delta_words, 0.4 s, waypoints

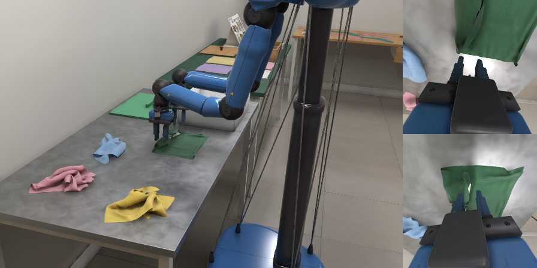R -77 740 1912, 0 100 0, 100 0 -7, 30. L -144 739 1720, 0 100 0, 96 0 -28, 30. Base. Camera 1612, 2 38 92, 100 -4 0

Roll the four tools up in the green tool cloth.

R left 2 down 2 cw 7 L left 2 down 2 away 1 tipaway 0 B500500501
